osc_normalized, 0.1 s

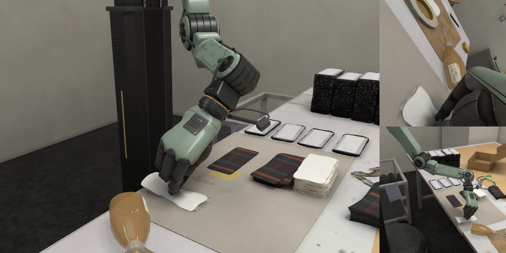R 431 -517 24, -37 -2 -93, 0 -100 2, 0, tips 18 47 149, 22 66 151, 8 53 81, -14 50 72. Camera 825 -1025 380, -54 77 -33, 82 58 0

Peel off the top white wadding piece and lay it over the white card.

[0.000, -0.001, 0.008, 0.000, 0.000, 0.000, 0.47, 0.000, -0.070, -0.001, -0.005, 0.076, -0.001, 0.000, 0.000, 0.000, 0.000, -0.001, 0.015]
